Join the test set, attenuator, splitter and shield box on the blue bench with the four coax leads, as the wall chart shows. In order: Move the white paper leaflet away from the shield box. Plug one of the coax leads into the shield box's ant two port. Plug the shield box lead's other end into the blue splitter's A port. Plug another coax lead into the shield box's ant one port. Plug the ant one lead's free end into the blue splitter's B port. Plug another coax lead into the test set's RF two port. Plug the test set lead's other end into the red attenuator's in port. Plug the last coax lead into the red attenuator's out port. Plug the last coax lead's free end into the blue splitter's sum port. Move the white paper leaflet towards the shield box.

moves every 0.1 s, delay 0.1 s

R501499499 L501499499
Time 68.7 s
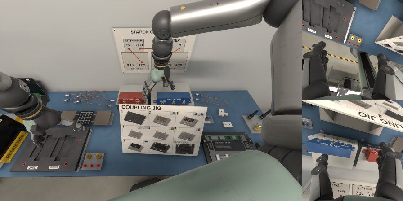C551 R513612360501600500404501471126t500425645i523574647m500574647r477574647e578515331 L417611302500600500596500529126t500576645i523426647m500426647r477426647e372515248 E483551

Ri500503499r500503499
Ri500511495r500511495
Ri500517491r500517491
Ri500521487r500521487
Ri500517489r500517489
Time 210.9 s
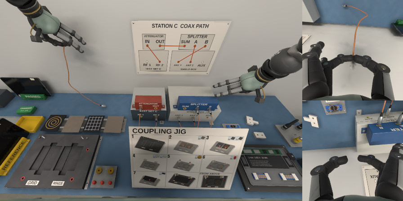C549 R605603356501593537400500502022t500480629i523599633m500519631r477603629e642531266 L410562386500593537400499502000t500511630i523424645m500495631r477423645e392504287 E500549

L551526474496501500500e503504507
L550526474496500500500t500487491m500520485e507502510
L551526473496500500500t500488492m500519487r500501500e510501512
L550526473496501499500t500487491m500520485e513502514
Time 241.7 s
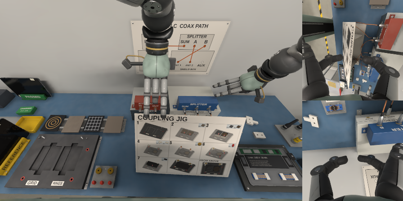C549 R605604356501593537400500502022t500480629i523599633m500519631r477603629e641531266 L507576323499598478504522598045t500532629i523399631m500470631r477397629e444483290 E500549

hold
hold
hold
hold
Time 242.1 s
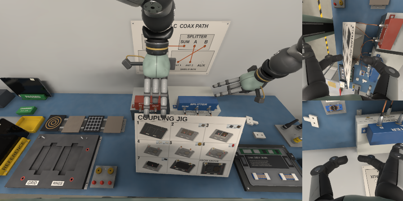C549 R605604356501593537400500502022t500480629i523599633m500519631r477603629e641531266 L507576323499598478504522598045t500532629i523399631m500470631r477397629e444483290 E500549

hold
hold
hold
hold
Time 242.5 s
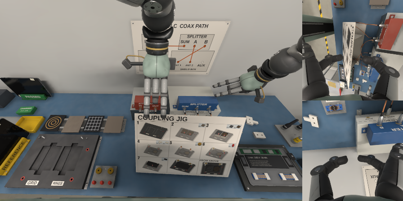C549 R605604356501593537400500502022t500480629i523599633m500519631r477603629e641531266 L507576323499598478504522598045t500532629i523399631m500470631r477397629e444483290 E500549

done
